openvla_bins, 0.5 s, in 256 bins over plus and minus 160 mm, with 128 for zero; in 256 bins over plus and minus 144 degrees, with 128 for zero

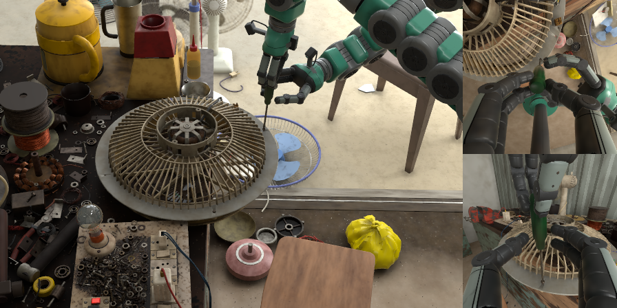R 101 -146 1627, -77 40 -49, -63 -58 52, 31, tips 0 -25 146, 12 23 147, -12 24 146. L 97 -176 1586, -9 72 69, 46 -58 67, 11, tips 0 14 144, 12 -17 146, -12 -11 145. Camera 1163, 3 -74 -67

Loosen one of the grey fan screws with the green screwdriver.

125 127 123 128 128 128 63 128 128 128 128 128 128 128 128 128 126 127 129 131 98 98 0 128 128 128 128 128 128 128 128 128
